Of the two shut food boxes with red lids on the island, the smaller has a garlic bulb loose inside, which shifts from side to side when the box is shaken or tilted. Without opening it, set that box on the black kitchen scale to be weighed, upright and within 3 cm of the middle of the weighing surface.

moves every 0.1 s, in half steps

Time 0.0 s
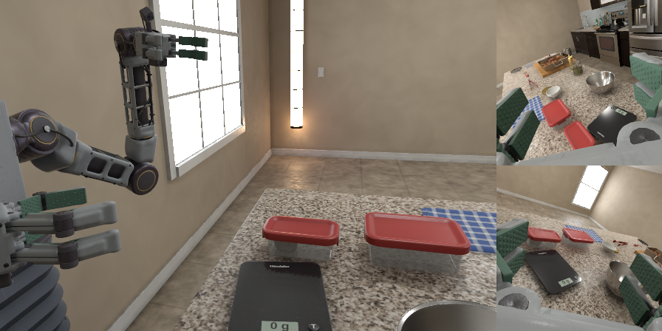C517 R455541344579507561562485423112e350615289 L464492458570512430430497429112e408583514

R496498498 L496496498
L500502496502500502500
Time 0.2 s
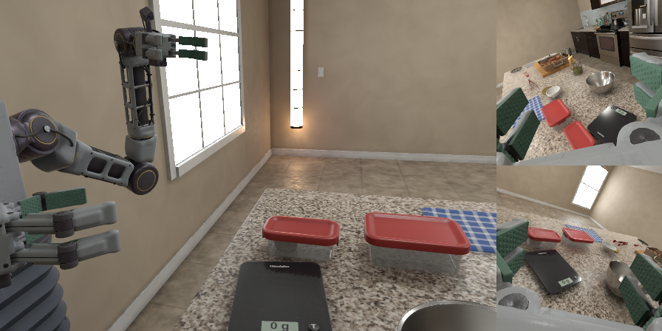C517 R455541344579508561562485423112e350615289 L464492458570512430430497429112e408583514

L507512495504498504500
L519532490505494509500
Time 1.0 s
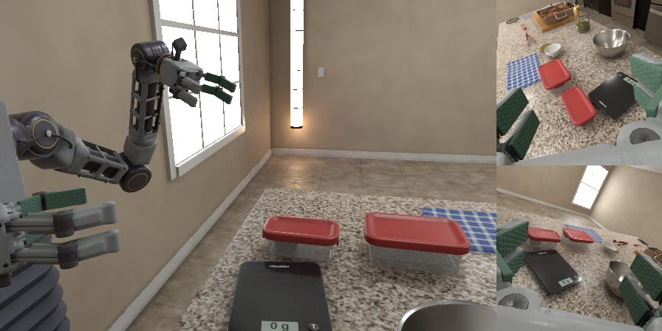C517 R455541344579508561562485423112e350615289 L482521450573542446443493418112e402581519

L557588473516482526500
L557588473518482526500
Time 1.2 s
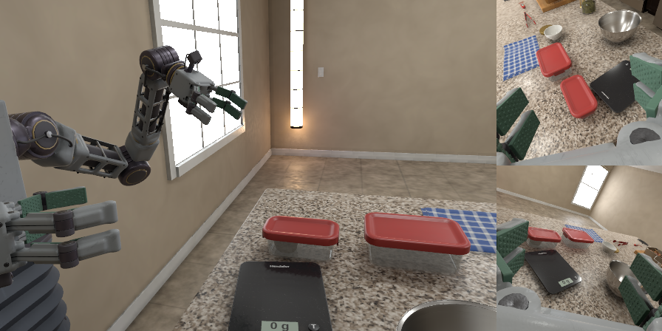C517 R455541344579508561562485423112e350615289 L488530447572552453450492414112e401577522

R496498498 L557586471518484526500
L547570476514488521500
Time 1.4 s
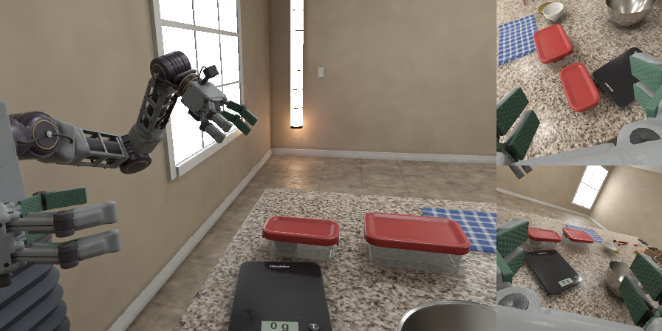C517 R455541344579508561562485423112e350615289 L495540444569561461455493411112e403568525

L530548485509490515500
L519532490505492511500
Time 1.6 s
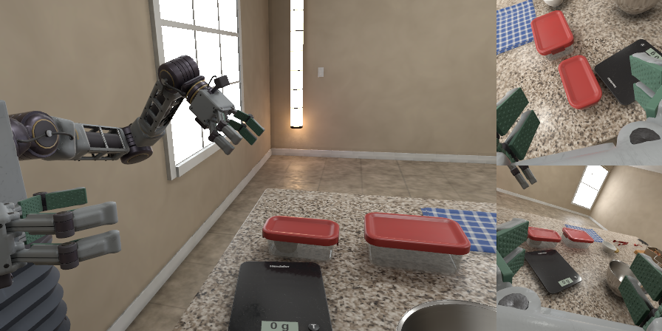C517 R455541344579508561562485423112e350615289 L498545443567566465458494409112e404561527

L517526490505494509500
L517526490505496509500
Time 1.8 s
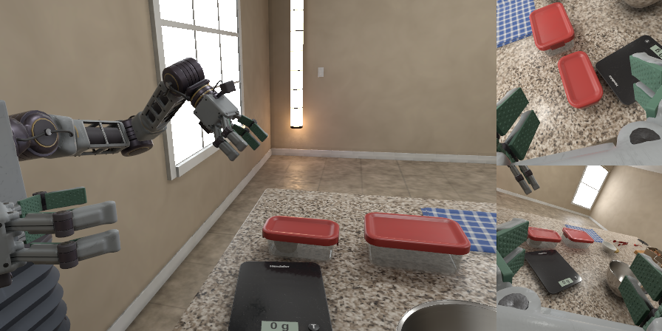C517 R455541344579508561562485423112e350615289 L500548442565569467460494408112e404555529

L517526492505496509500
L515524495503494506500e512462499
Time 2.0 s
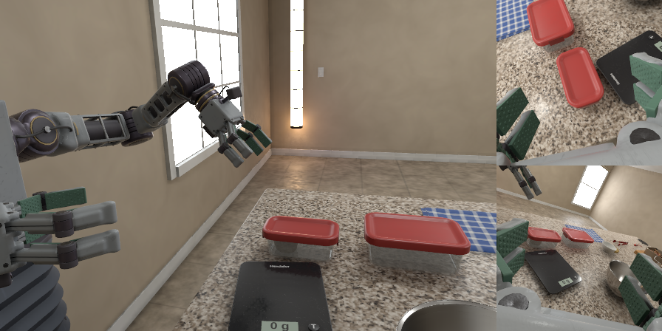C517 R455541344579508561562485423112e350615289 L502551441563571470462495408112e405548530

L512520497503494506500
L511520493503496506500
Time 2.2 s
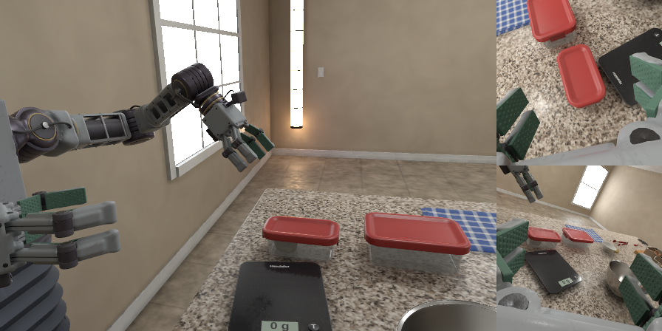C517 R455541344579508561562485423112e349614289 L504554440562573472464495407112e407547529

L511520493505498507500
L511520493504496504500
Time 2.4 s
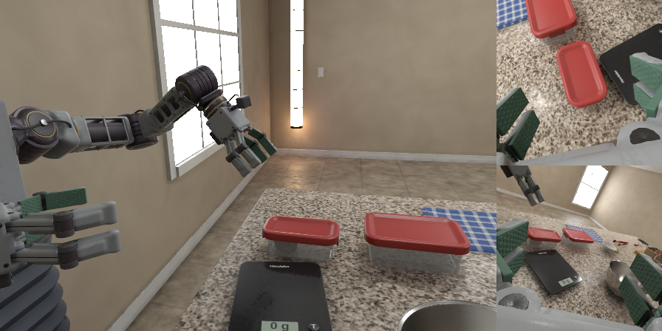C517 R455541344579508561562485423112e349615289 L505556440560575474465495407112e410550527

L511518493504496504500
L511518493503496506500
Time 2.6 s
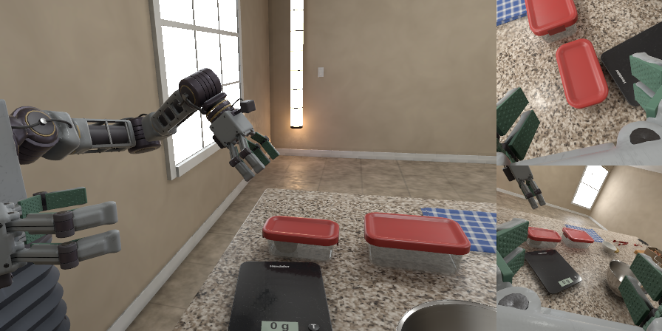C517 R455541344579508561562485423112e349615289 L507559439559577476466496406112e412553525

L513522491505496509500
L521544488509492513500
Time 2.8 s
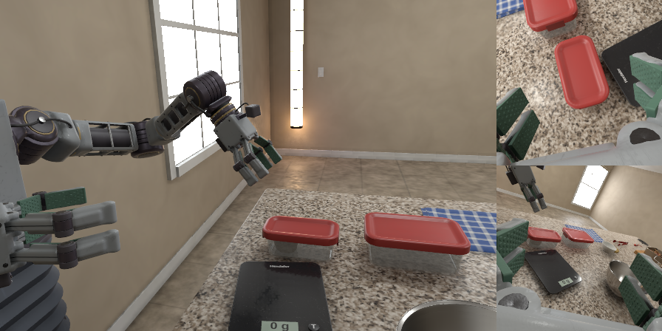C517 R455541344579508561562485423112e349614289 L508562438557579478468497405112e416556522

L534566483512488517500
L534568483511490515500
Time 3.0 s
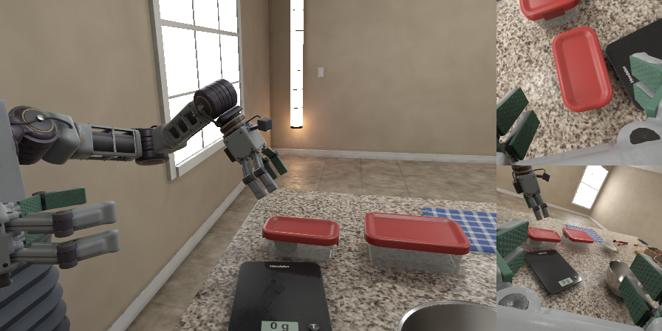C517 R455541344579508561562485423112e349614289 L513570436552584484472499404112e421561517

L525556486507494511500
L513538493
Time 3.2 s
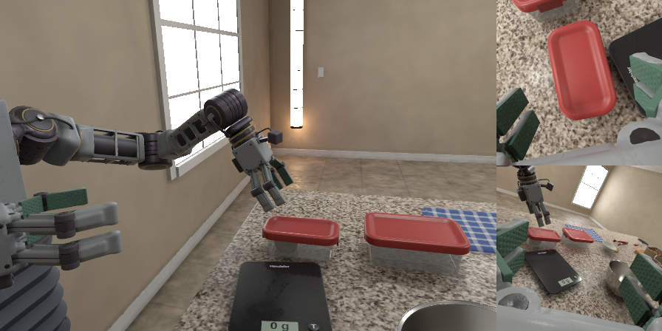C517 R455541344579508561562485423112e349614289 L515575435549586487474500403112e424564513

L504522496
L500508498
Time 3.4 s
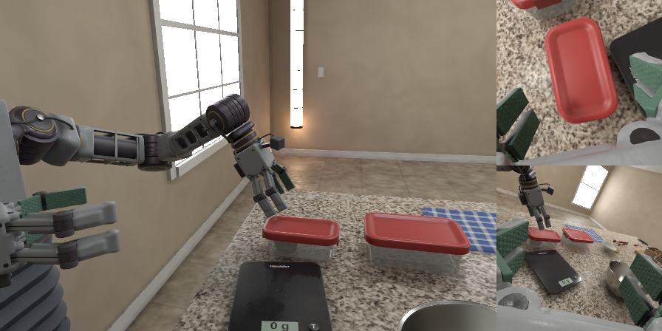C517 R455541344579508561562485423112e349615289 L516577435550586487474500403112e425565512

hold
hold
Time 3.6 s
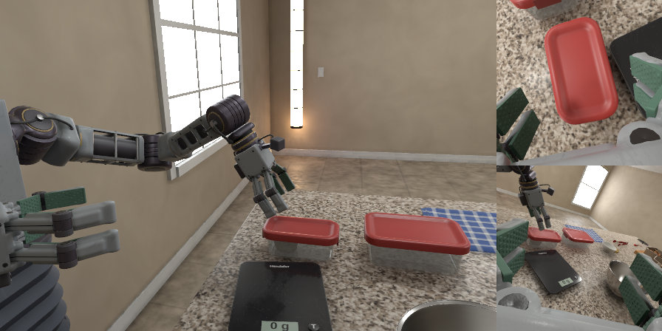C517 R455541344579508561562485423112e349615289 L516578435550586487474500403112e425565512

hold
L496496500
hold
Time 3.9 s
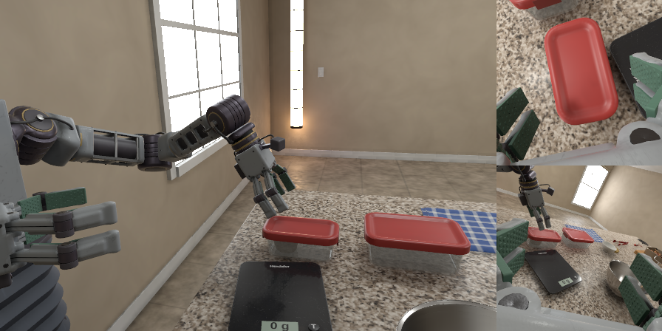C517 R455541344579508561562485423112e349615289 L516578435550586487474500403112e425565512

L498500500
L504508498
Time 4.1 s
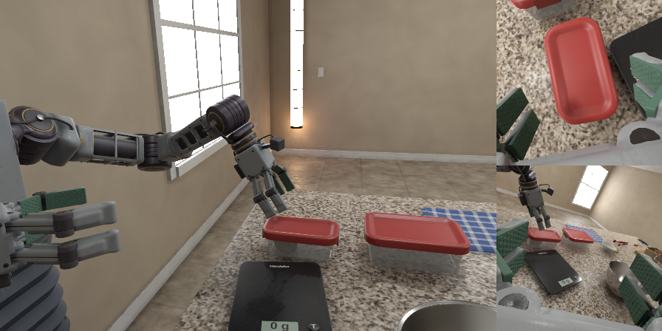C517 R455541344579508561562485423112e349614289 L516578435550586487474500403112e424565513

L513522495500502500500
L523536492500504500500
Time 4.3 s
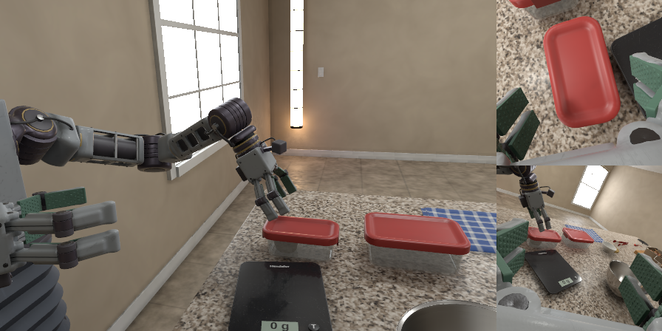C517 R455541344579508561562485423112e349614289 L517580435550586486474500404112e425566512

L529548489500504500500
L531554489
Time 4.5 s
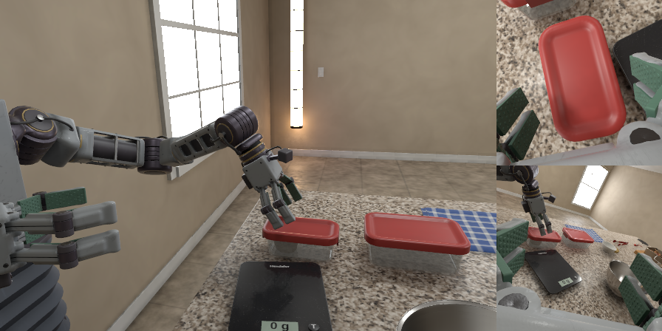C517 R455541344579508561562485423112e349615289 L521586434549586486472500404112e425568510

L527550491
L523542492
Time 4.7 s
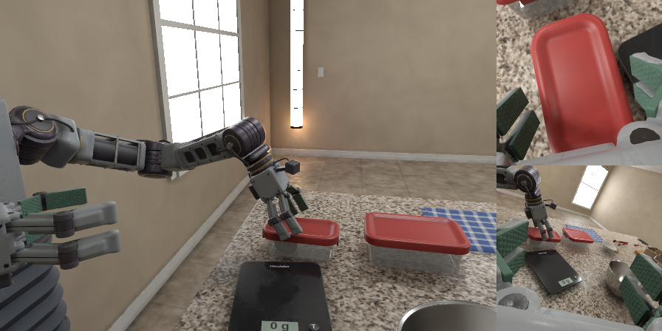C517 R455541344579508561562485423112e349615289 L524591433549586485472500404112e426570508

L517532494
L511518495
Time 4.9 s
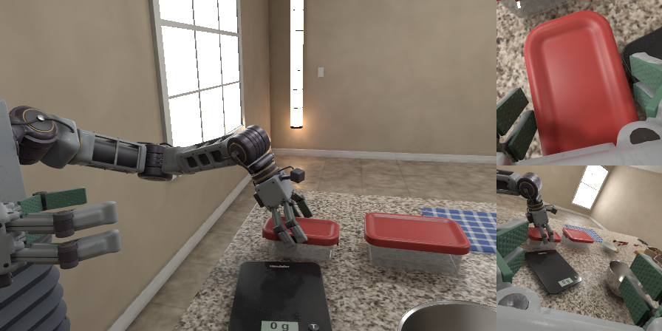C517 R455541344579508561562485423112e349615289 L526596432549586485472500404112e427572507

L504508498
hold
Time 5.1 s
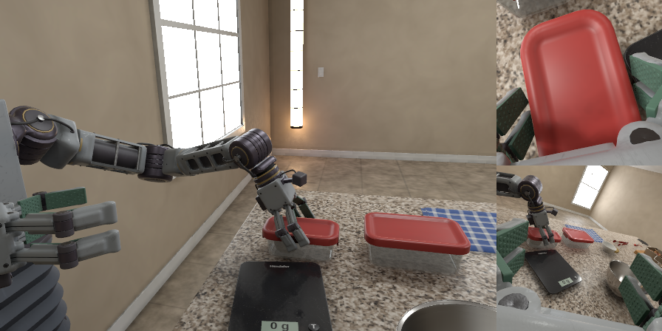C517 R455541344579508561562485423112e349615289 L527597432549586486472500404112e427572507

hold
L496494498500500498482
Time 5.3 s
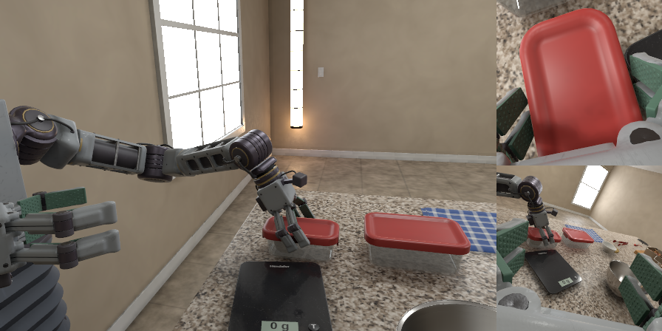C517 R455541344579508561562485423112e349615289 L527597432549586485472500404112e427572507

hold
hold
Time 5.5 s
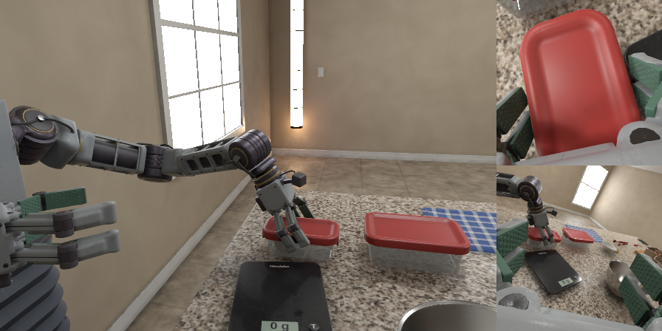C517 R455541344579508561562485423112e349615289 L527597432550585486472500404105e427572507

hold
hold
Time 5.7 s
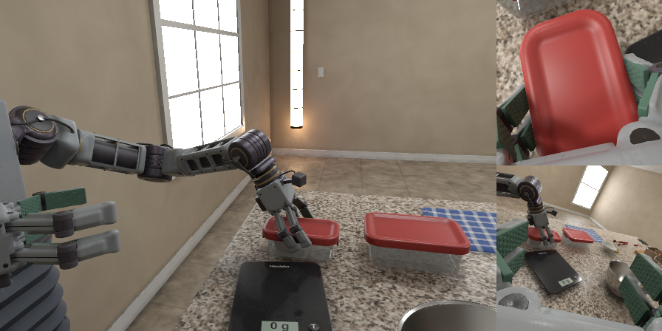C517 R455541344579508561562485423112e349615289 L527597432550585486472500404097e427572507

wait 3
L496494500
hold
L496494498
hold
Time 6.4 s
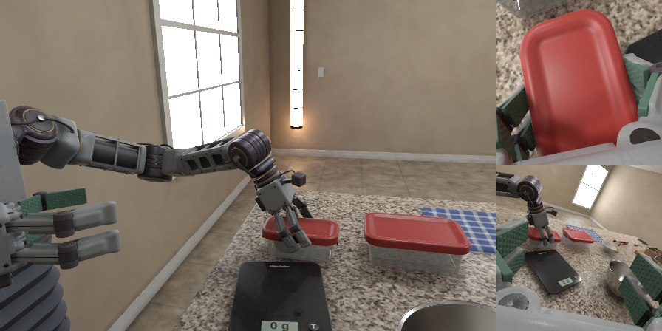C517 R455541344579508561562485423112e349615289 L527597432550586486472500404097e426572507

hold
L496486500
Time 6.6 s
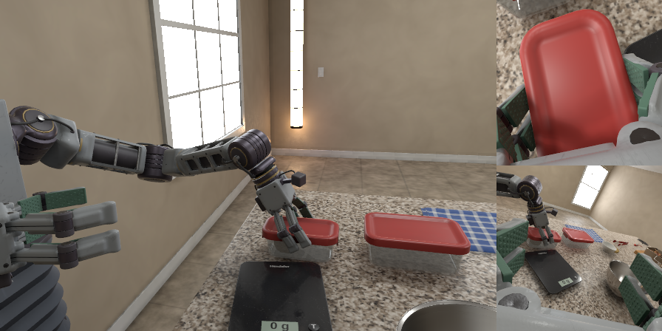C517 R455541344579508561562485423112e349615289 L527597432550586486472500404097e427572507

L496476500
L496460498
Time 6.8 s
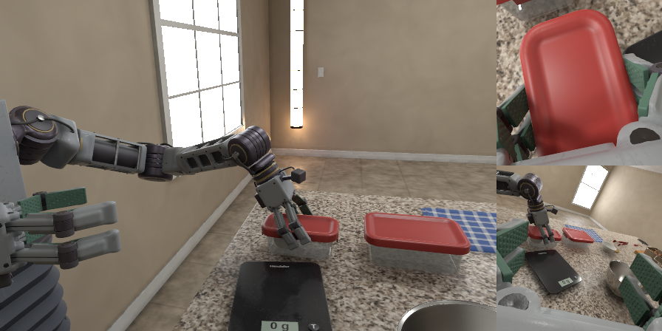C517 R455541344579508561562485423112e349615289 L527594432550585485472500404097e427572507

L495446489
L485440466500502500500
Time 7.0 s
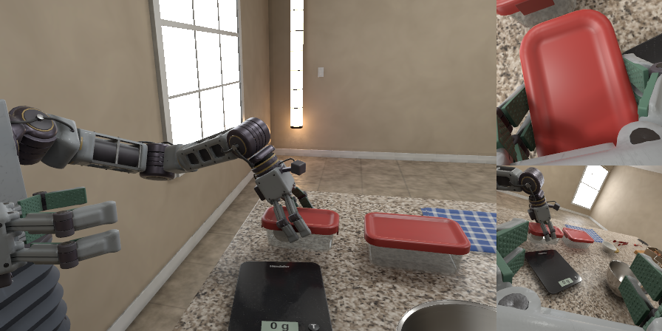C517 R455541344579508561562485423112e349615289 L526588431550585486472500404097e428571506

L472446441
L464466420502504500500
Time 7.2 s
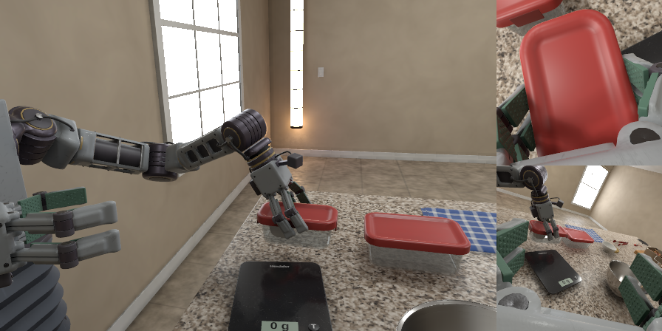C517 R455541344579508561562485423112e349615289 L523584424550585485471500404097e431570503

L461482410500504500500
L459494408500504500500
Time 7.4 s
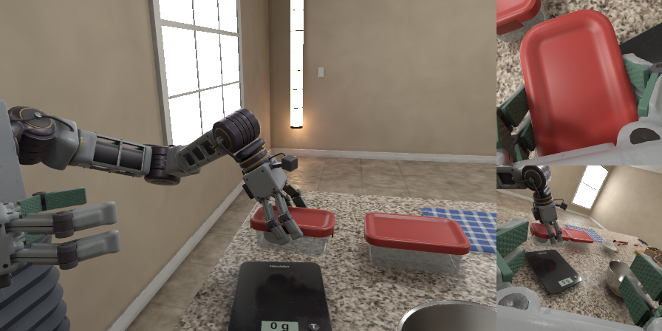C517 R455541344579508561562485423112e349615289 L519583414549586484469500405097e434572498

L457498409500504500500
L460504414500504500500
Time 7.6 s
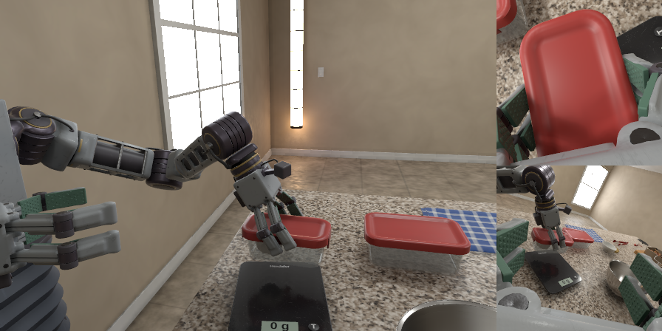C517 R455541344579508561562485423112e349615289 L515583404549586484468501405097e437573493

L465510424500504500500
L473520443
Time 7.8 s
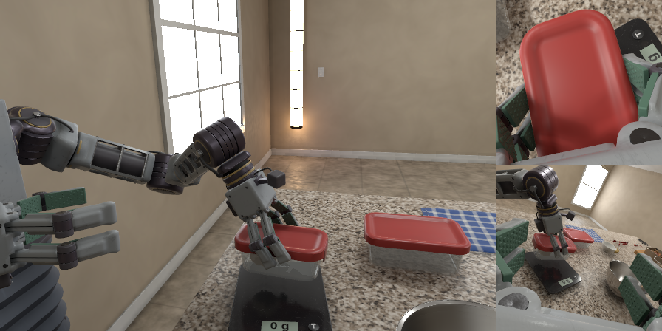C517 R455541344579507561562485423112e349615289 L512585397549586484467501406097e439575489

L481526464498502500500
L490524483
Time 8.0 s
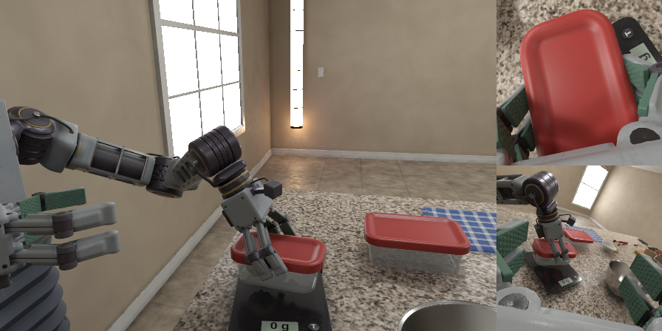C517 R455541344579507561562485423112e349615289 L510588394549586483467500406097e439576486

L494516495
L496506500
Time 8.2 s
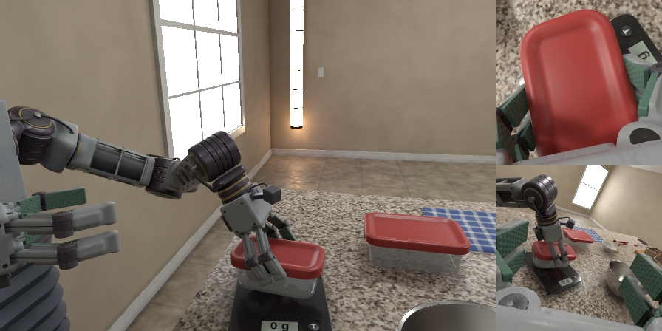C517 R455541344579507561562485423112e349615289 L510590393549586482466500406097e439577486

hold
hold
